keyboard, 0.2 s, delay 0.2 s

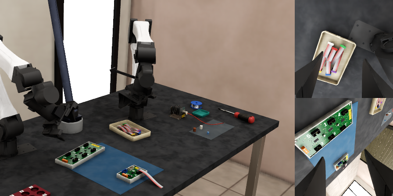R -228 661 1473, 70 66 28, 35 -66 66, 75. L -38 670 1789, -17 98 12, 59 0 81, 75. Camera 779, 2 34 94, 100 -7 0

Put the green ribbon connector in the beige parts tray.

esc
